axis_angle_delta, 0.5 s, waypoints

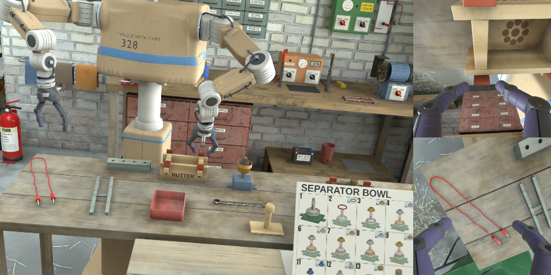R 370 -261 200, 0 10 -100, 29 95 9, 93, tips 0 -55 146, 0 55 146. L 172 266 95, -42 -7 -90, 14 -99 2, 40, tips 0 29 146, 0 -27 146. Base. Camera 1764 449 812, -92 -10 -38, -14 99 9

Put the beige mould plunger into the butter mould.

right position: 0.0 0.0 0.0; rotation: 1.00 0.07 0.01 0.1; gripper: 9.3; thumb: 0.0 -0.1 0.0; index: 0.0 0.0 0.0
left position: 5.9 4.7 3.8; rotation: 0.36 -0.21 0.91 40.2; gripper: 5.9; thumb: 0.0 0.9 0.0; index: 0.0 -1.0 0.1
base: 0.0 0.0 0.0
